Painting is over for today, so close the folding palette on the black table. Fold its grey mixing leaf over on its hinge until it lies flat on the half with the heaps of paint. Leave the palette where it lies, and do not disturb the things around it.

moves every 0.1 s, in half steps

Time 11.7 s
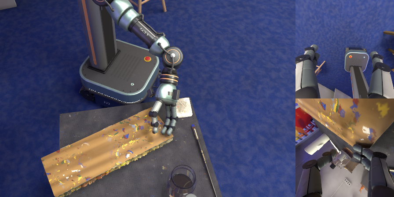C554 R516700364485552416564570531041t500470645i512528646m488529647e470638463 L610690567500600500460500408126t500575645i512426647m488426647e537642599

R497516503
R497508503i500502500
Ri500504501
R494506502501500502500i500506501
Ri500507501
R495496504t500492500i500516501m500508500
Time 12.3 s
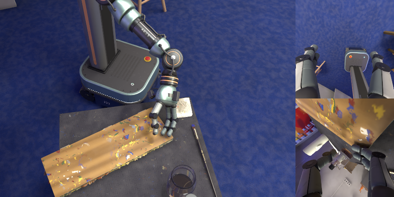C554 R516702364485552416565569532040t500470645i512525646m488529647e472638463 L610690567500600500460500408126t500575645i512426647m488426647e537642599

R498478505t500484500i500527500m500515500
R504456511t500486500i500528499
R510440522i500522498
R516436533i500503500
R522440539i500493501
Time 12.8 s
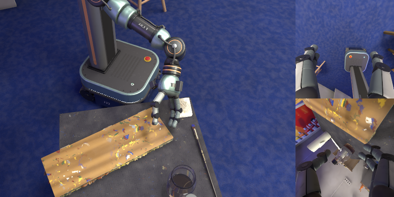C554 R518691368485552416564570532076t500455645i512554646m488543647e465640464 L610690567500600500460500408126t500575645i512426647m488426647e537642599

R525448542500500500500
R525456542i500493500
R518470534
hold
hold
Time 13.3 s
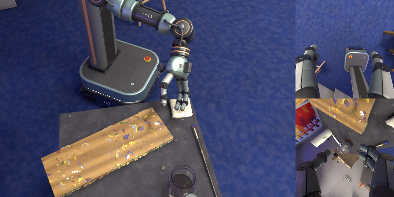C554 R524682377485552416564570532072t500455645i512544646m488544647e465642468 L610690567500600500460500408126t500575645i512426647m488426647e537642599

R498498501
hold
hold
hold
hold
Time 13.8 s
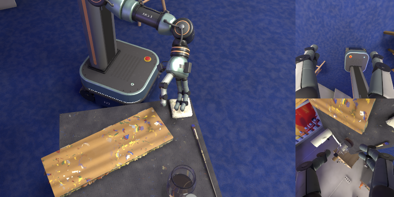C554 R524682377485552416564570532072t500455645i512544646m488544647e465642468 L610690567500600500460500408126t500575645i512426647m488426647e537642599

hold
hold
hold
hold
hold
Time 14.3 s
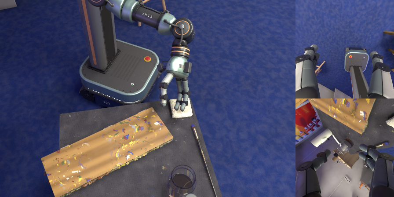C554 R524682377485552416564570532072t500455645i512544646m488544647e465642468 L610690567500600500460500408126t500575645i512426647m488426647e537642599

done
